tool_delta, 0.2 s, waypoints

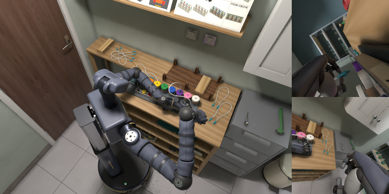R 254 977 521, 0 100 0, 86 0 50, 15, tips 17 26 107, 17 68 108, 6 44 74, -10 40 66, -22 39 60. L 310 1233 795, 90 17 41, -41 0 91, 2, tips 18 -34 106, 18 -57 108, 6 -45 62, -10 -43 55, -22 -42 50. Base. Camera 2204, -2 81 58, 100 3 0

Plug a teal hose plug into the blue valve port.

R500500500500500500500t500500500i500500500m500500500r500500500l500500499 L503501498500499500498t500494497i502508495m500501501r500500500l500500500 B500500500
